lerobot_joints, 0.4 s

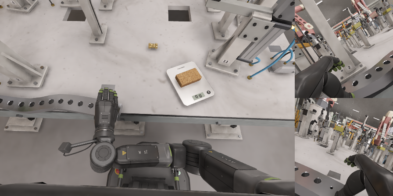R joints 32 -8 -88 102 -52 -89 89, 357 200 87, 55 31 -78, 83 -10 55, 96, tips 15 -11 123, 21 105 124, 4 105 125, -13 106 122, -28 103 102. L joints -19 46 52 69 128 -62 -80, 341 657 85, 58 -19 -79, -80 6 -60, 80, tips 15 1 124, 21 -94 126, 4 -94 125, -13 -95 122, -27 -96 107. Torso joints 138. Camera 177 7 586, 40 2 -92, 4 -100 -1
{"right_j1.pos": 31.9, "right_j2.pos": -7.8, "right_j3.pos": -87.7, "right_j4.pos": 101.5, "right_j5.pos": -52.5, "right_j6.pos": -88.7, "right_j7.pos": 89.0, "right_grip.pos": 100, "right_thumb_x.pos": 14.9, "right_thumb_y.pos": -10.8, "right_thumb_z.pos": 123.5, "right_index_x.pos": 21.1, "right_index_y.pos": 104.6, "right_index_z.pos": 124.3, "right_middle_x.pos": 3.9, "right_middle_y.pos": 105.5, "right_middle_z.pos": 125.3, "right_ring_x.pos": -12.5, "right_ring_y.pos": 105.7, "right_ring_z.pos": 121.7, "right_little_x.pos": -28.1, "right_little_y.pos": 103.3, "right_little_z.pos": 102.3, "left_j1.pos": -19.4, "left_j2.pos": 45.8, "left_j3.pos": 52.0, "left_j4.pos": 68.7, "left_j5.pos": 128.1, "left_j6.pos": -61.7, "left_j7.pos": -80.3, "left_grip.pos": 83, "left_thumb_x.pos": 15.2, "left_thumb_y.pos": 0.7, "left_thumb_z.pos": 124.2, "left_index_x.pos": 21.4, "left_index_y.pos": -94.4, "left_index_z.pos": 125.6, "left_middle_x.pos": 3.7, "left_middle_y.pos": -93.9, "left_middle_z.pos": 125.3, "left_ring_x.pos": -13.0, "left_ring_y.pos": -95.3, "left_ring_z.pos": 121.5, "left_little_x.pos": -27.4, "left_little_y.pos": -95.6, "left_little_z.pos": 106.7, "t1.pos": 137.9}

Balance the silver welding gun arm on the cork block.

{"right_j1.pos": 29.7, "right_j2.pos": -8.1, "right_j3.pos": -88.9, "right_j4.pos": 96.2, "right_j5.pos": -55.6, "right_j6.pos": -88.3, "right_j7.pos": 94.0, "right_grip.pos": 100, "right_thumb_x.pos": 14.8, "right_thumb_y.pos": -10.8, "right_thumb_z.pos": 123.5, "right_index_x.pos": 21.1, "right_index_y.pos": 104.6, "right_index_z.pos": 124.2, "right_middle_x.pos": 3.9, "right_middle_y.pos": 105.3, "right_middle_z.pos": 125.3, "right_ring_x.pos": -12.6, "right_ring_y.pos": 105.7, "right_ring_z.pos": 121.6, "right_little_x.pos": -28.1, "right_little_y.pos": 103.4, "right_little_z.pos": 102.2, "left_j1.pos": -14.2, "left_j2.pos": 47.1, "left_j3.pos": 46.6, "left_j4.pos": 61.4, "left_j5.pos": 129.5, "left_j6.pos": -64.5, "left_j7.pos": -86.2, "left_grip.pos": 83, "left_thumb_x.pos": 15.2, "left_thumb_y.pos": 0.5, "left_thumb_z.pos": 124.4, "left_index_x.pos": 21.5, "left_index_y.pos": -94.5, "left_index_z.pos": 125.6, "left_middle_x.pos": 3.8, "left_middle_y.pos": -94.5, "left_middle_z.pos": 125.3, "left_ring_x.pos": -13.0, "left_ring_y.pos": -95.1, "left_ring_z.pos": 121.6, "left_little_x.pos": -27.4, "left_little_y.pos": -95.8, "left_little_z.pos": 107.1, "t1.pos": 137.6}
